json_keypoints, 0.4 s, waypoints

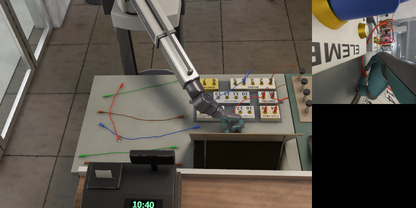R 654 529 -3, 58 34 -74, -50 86 0, 7, tips 17 29 104, 18 66 104, 6 36 87, -9 32 79, -18 32 70. Base. Camera 1724 432 1484, -63 -15 -76, -13 99 -9
{"arm": {"points": [584.0, 488.6, 86.1, 660.7, 517.2, -2.7, 647.0, 540.7, -2.8], "thumb": [17.4, 28.9, 103.8], "index": [17.9, 65.7, 104.3], "middle": [6.4, 36.4, 86.6], "ring": [-9.0, 31.6, 78.5], "little": [-18.2, 32.1, 70.3]}, "base": [0.0, 0.0, 0.000]}

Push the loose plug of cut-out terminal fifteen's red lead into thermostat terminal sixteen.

{"arm": {"points": [584.1, 489.5, 85.0, 657.8, 520.4, -5.1, 647.3, 538.2, -5.2], "thumb": [17.4, 33.9, 103.8], "index": [17.9, 61.9, 104.2], "middle": [5.7, 36.2, 86.4], "ring": [-9.0, 31.4, 77.8], "little": [-17.9, 32.4, 71.2]}, "base": [0.1, -0.2, 0.000]}
